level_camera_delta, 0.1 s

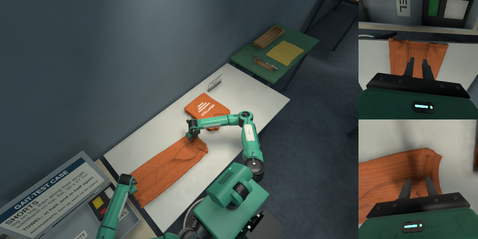R 56 1399 759, 1 100 -1, 83 -1 56, 38. L -365 1296 346, -7 99 7, -59 -10 80, 22. Base. Camera 2240, -3 82 56, 100 4 0

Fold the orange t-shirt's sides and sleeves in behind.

R498516498500500500500 L500500500 B500500500
